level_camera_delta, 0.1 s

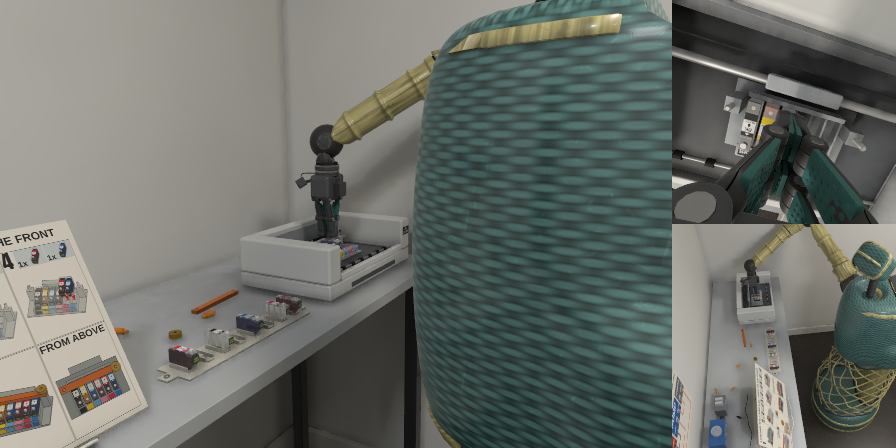R -27 294 1392, -1 100 0, 52 1 86, 0. Base. Camera 409, 0 20 98, 100 2 0

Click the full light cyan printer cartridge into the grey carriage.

R500506500500500500500
